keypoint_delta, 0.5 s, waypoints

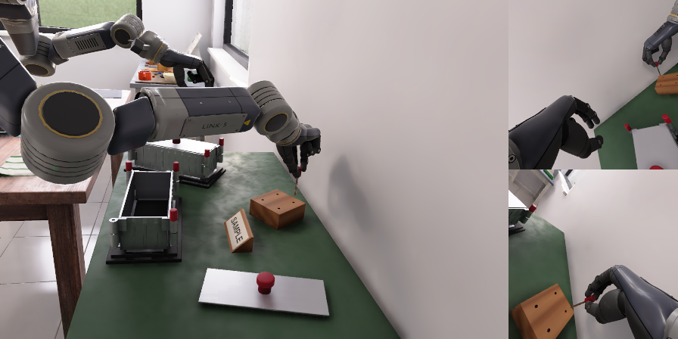R 119 305 762, 30 93 20, 34 -30 89, 5, tips 15 37 124, 24 55 125, 6 59 125, -10 41 57, -21 40 52. L -127 222 1031, 39 92 3, -92 39 -8, 20, tips 15 -29 125, 24 -64 126, 7 -64 126, -10 -40 66, -21 -39 60. Base. Camera 426, 3 38 92, 100 -8 0

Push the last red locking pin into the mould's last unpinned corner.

R500471500502499504498502495t501509497i499496498m500496498r499502498l500502498 L500500500505498500496501500t500500500i500500500m500500500r500500500l500500500 B500500500
